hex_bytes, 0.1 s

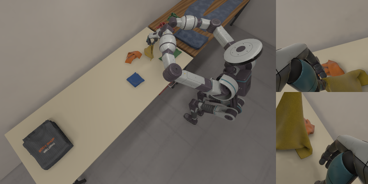R 271 1256 1301, -7 100 -1, -100 -7 -5, 45, tips 21 26 153, 30 91 154, 6 91 154. L 170 1116 1096, -4 100 1, 96 4 -28, 0, tips 20 -50 151, 29 -70 154, 6 -70 153. Base. Camera 2178, 2 90 43, 100 -2 0

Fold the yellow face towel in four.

82284F81380E8037E69FD80080080080080080080080080078783786C8168067C9FFF800800800800800800800800800800800800
